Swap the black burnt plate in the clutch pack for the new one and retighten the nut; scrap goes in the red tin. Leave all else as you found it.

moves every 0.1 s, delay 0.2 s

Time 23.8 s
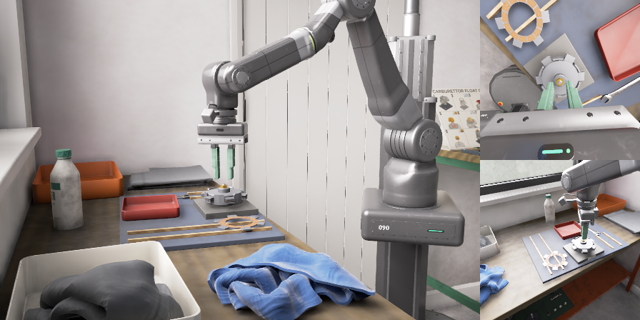C509 R490556527500600500403500523022e567451550

R501505500
R501505500
R501504500
R501504501
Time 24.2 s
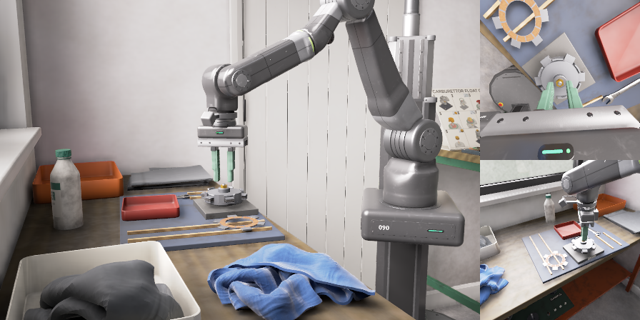C509 R490558527500600500403500524022e566451549

R501504501
R501504500
R501504500
R501504500
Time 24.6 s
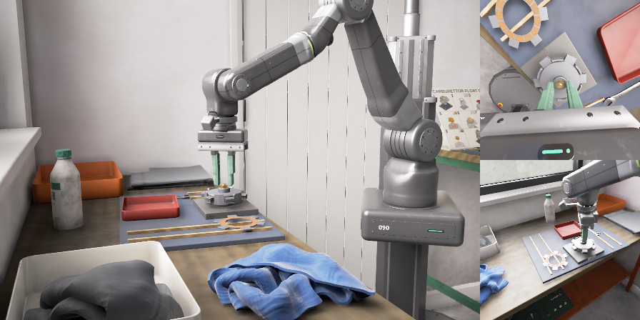C509 R490561527500600500403500524022e565452549

R501504501
R501504501
R501499500
hold
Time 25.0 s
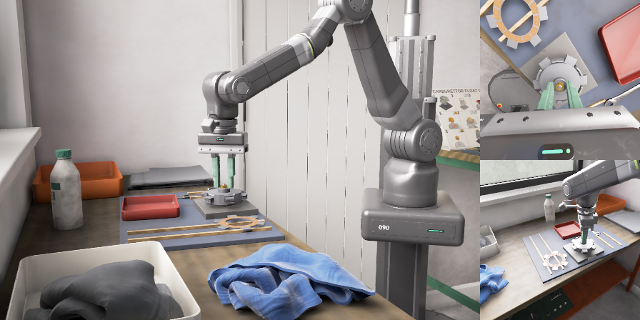C509 R490562527500600500403500524022e565452549

hold
hold
hold
hold
R501499501
